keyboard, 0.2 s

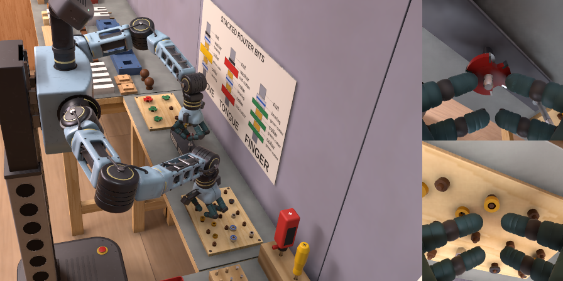R 77 1005 1073, 13 99 12, -68 0 74, 14, tips 19 -16 109, 19 15 109, -19 15 109, -19 -15 109. L 5 953 1377, 0 100 -10, 90 -4 -44, 22, tips 19 18 109, 19 -20 109, -19 -10 105, -19 10 105. Base. Camera 1044, 5 57 82, 100 -9 0

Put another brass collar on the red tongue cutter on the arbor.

R> f12 x1 L> a1 f12 e2 x15
